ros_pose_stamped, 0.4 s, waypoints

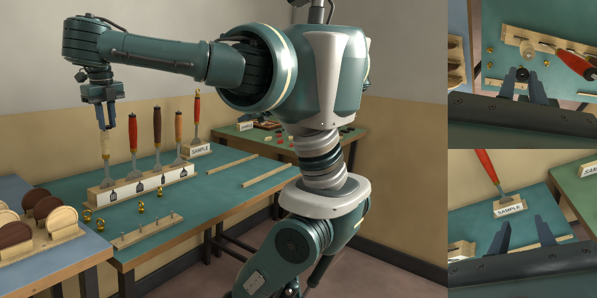R 474 -331 207, 87 -7 -50, -9 -100 0, 42. L 514 282 265, 0 -8 -100, 1 -100 8, 22. Base. Camera -373 782 502, 62 -72 -30, -75 -66 4
right_pose: {position: {x: 0.4737, y: -0.3310, z: 0.2067}, orientation: {x: 0.864, y: -0.039, z: 0.502, w: 0.020}}
right_gripper: {position: 0.0425}
left_pose: {position: {x: 0.5141, y: 0.2819, z: 0.2645}, orientation: {x: 0.999, y: 0.003, z: 0.000, w: 0.039}}
left_gripper: {position: 0.0224}
base: {forward: 0.0000, left: 0.0000, turn_left: 0.000}

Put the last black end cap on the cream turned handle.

right_pose: {position: {x: 0.4738, y: -0.3309, z: 0.2071}, orientation: {x: 0.864, y: -0.039, z: 0.502, w: 0.020}}
left_pose: {position: {x: 0.5295, y: 0.2764, z: 0.2798}, orientation: {x: 0.999, y: 0.003, z: -0.001, w: 0.044}}
left_gripper: {position: 0.0000}
base: {forward: 0.0000, left: 0.0002, turn_left: 0.000}
